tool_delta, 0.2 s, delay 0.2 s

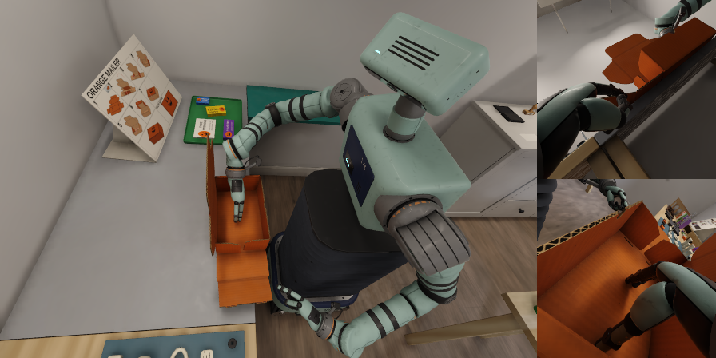R -2 715 439, 0 100 -3, 9 -3 -100, 81, tips 12 -11 103, 18 86 105, 4 90 104. L 154 767 166, -77 52 36, 47 85 -22, 0, tips 27 -66 79, 24 -92 102, 5 -33 53. Base. Camera 1486, 11 78 62, 99 -14 0

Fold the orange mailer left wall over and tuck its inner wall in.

R499499507502501500491t501504502i500501500m499498501 L484489536507496497500t501500501i501499500m500500500 B500500500
